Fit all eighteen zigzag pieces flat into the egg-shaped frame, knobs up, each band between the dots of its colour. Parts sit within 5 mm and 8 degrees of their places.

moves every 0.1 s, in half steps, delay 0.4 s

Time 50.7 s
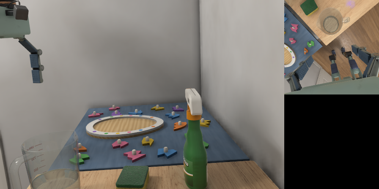C512 R421529415500600501459501409138e350410431

hold
B500501501
B502504503
B504508506
B505512509
B507516512
B508519514
B510523517
B511526520
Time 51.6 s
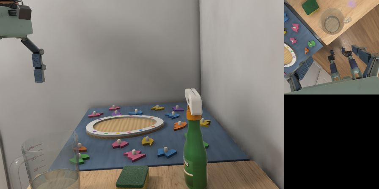C512 R424529418500600501460501408138e353410434

B512529522
B513531523
B514533525
B515535527
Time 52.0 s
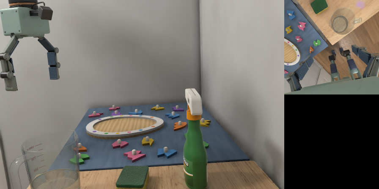C512 R432529430500600501465501406138e362410444

B515537528
B515538529
B516539529
B516539529
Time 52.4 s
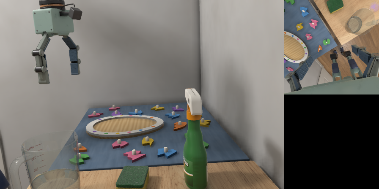C512 R444529449500600501472501404138e373410458

B516539529
B516537528
B515536528
B514535527
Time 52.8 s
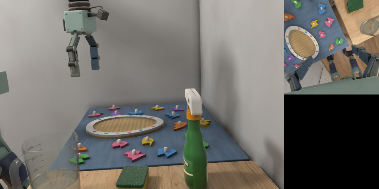C512 R457529474500600501480501402138e385410477

B514534525
B514532524
B512529522
B511526520
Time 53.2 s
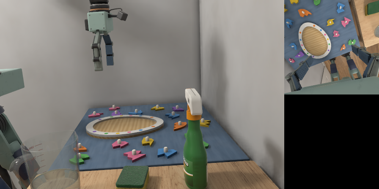C512 R467529499500600501489501401138e395410495

B510523517
B509520515
B507516513
B505512510
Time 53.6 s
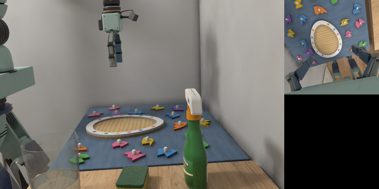C512 R474529520500600500496500400138e402410511

B503509506
B502505503
hold
hold
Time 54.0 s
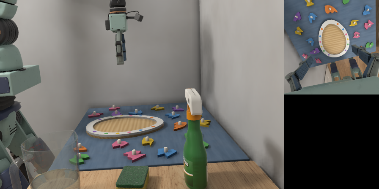C512 R477529533500600500500500400138e406410520

hold
hold
R520518515500492498460
R544538531500482498460
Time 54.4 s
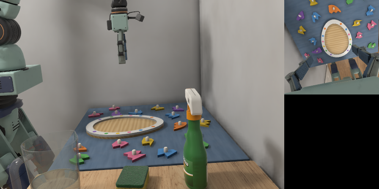C512 R478529536500600501501501400138e406410521

R566560548501472496460
R580572559501464494460
R586576561501462494460
R587576564501462492460
